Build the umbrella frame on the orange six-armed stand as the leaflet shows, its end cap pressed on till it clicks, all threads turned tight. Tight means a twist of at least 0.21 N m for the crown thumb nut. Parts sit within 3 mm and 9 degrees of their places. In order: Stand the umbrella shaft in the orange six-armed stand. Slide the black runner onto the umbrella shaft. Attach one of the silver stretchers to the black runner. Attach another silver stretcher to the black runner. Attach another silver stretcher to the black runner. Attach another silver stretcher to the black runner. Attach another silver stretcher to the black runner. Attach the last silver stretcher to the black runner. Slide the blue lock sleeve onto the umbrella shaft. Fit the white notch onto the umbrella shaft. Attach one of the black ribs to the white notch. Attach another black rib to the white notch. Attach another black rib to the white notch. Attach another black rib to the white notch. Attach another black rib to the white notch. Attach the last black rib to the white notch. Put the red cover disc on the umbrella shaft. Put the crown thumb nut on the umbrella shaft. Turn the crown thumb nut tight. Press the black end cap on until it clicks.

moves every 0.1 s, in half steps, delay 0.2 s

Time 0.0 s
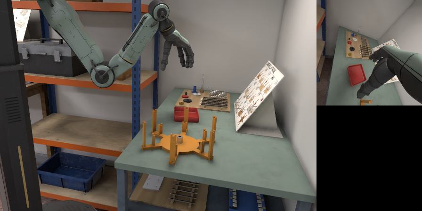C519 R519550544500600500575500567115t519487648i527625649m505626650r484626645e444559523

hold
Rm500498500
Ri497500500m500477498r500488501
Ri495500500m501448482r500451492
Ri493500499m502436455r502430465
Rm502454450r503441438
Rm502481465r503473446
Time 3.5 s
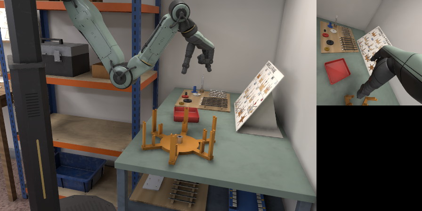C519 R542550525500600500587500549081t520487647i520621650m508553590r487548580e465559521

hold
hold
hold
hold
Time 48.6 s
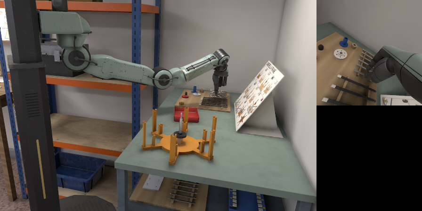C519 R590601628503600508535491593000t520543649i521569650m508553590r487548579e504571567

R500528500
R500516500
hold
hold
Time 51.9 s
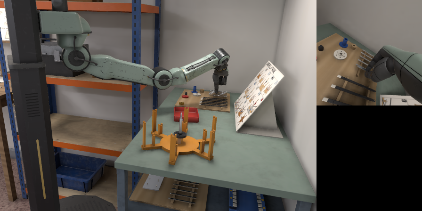C519 R590600628503600509535491593000t519547648i522567650m508554576r487552567e504570566

R500478500e500476500
R498472500e500470500
R498468500e500466500
R500460500e500460500
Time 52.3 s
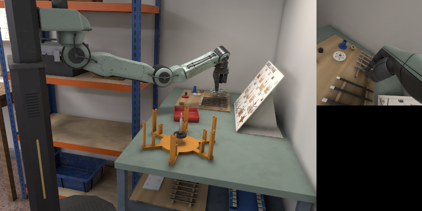C519 R590595628503600509535491593000t519547648i522567650m508554576r487552567e504566566

R500454500e502454500
R500448500e502452500
R500444500e502450502
R500450500e502454500
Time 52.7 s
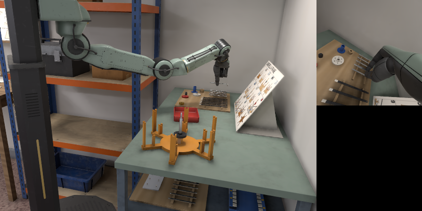C519 R590585628503600509535491593000t519547648i522567650m508554576r487552567e504556566

R500458500t503512496e500458500
R500458500e500456500
R500456500e500456500
R500456500e500456500
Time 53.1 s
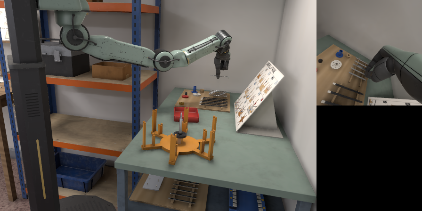C519 R590574628503600509535491593000t520547648i522567650m508554576r487552567e504546567

R500458500e500456500
R500456500e500456500
R500456500e500456500
R498454500e500456500
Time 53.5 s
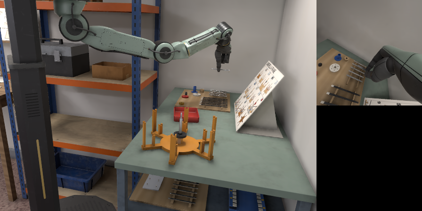C519 R590565628503600509535491593000t520547648i522567650m508554576r487552567e504536566

R498454500e500456500
R500454500e500454500
R500456500e500454500
R500458500e500456500
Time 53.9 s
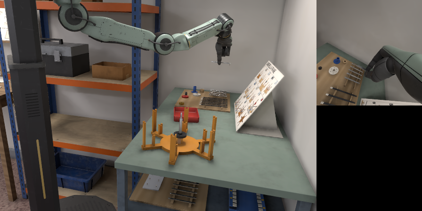C519 R590554628503600509535491593000t520547648i522567650m508554576r487552567e504526567

R500458500e500456500
R500456500e500456500
R500454500e500456500
R500456500e500456500
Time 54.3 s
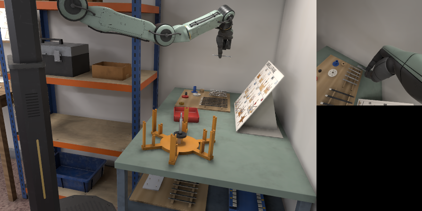C519 R590546628503600509535491593000t520547648i522567650m508554576r487552567e504519567

R500456500e500456500
R500454500e500456500
R500456500e500458500
R500460500e500460500
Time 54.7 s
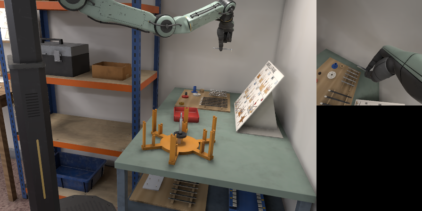C519 R590535628503600509535491593000t520547648i522567650m508554576r487552567e504506567

R498462500e500460500
R498458500e500458500
R500456500e500456500
R500458500e500456500
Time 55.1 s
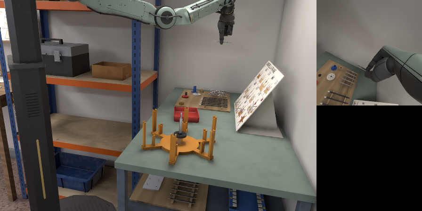C519 R590526628503600509535491593000t520547648i522567650m508554576r487552567e504497567

R500456500e500456500
R500458500e500456500
R500462500e500458500
R500470500e498464500
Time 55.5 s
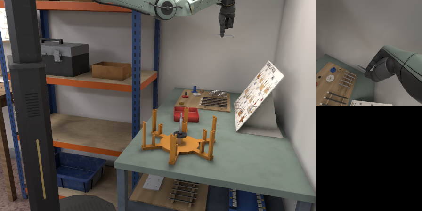C519 R590517628503600509535491593000t520547648i522567650m508554576r487552567e504490567

R500476500e500474500
R500484500e500484500
R500490500e500490500
hold
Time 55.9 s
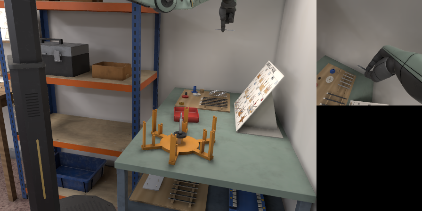C519 R590511628503600509535491593000t520547648i522567650m508554576r487552567e504481566

hold
hold
hold
R498494492500510502500
R497492480500520502500
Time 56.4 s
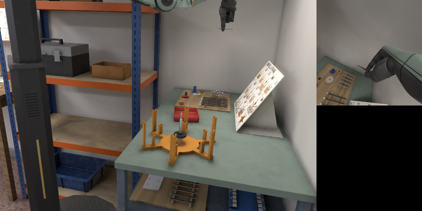C519 R590510628503600509535491593000t520547648i522567650m508554576r487552567e504481566

R499500466498530504500
R501510452498540504500
R508518440500548504500
R512524432500550504500
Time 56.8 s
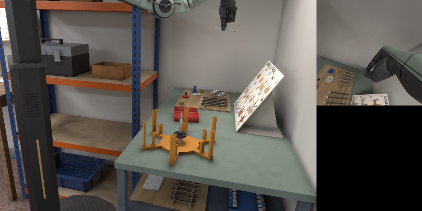C519 R589510622502600508551492585000t520547648i522567650m508554576r487552567e502488565

R518528427500550506500
R520530421498550506500
R523532415498550504500
R525536411498550502500
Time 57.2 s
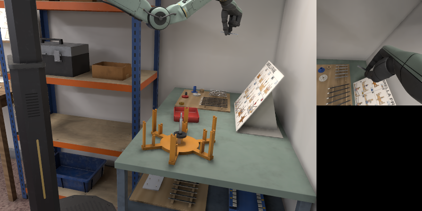C519 R593516604502600508583494556000t520547648i522567650m508554576r487552567e497503559

R525538407498552502500
R527538403498552502500
R525542401498550502500
R521542397498550502500
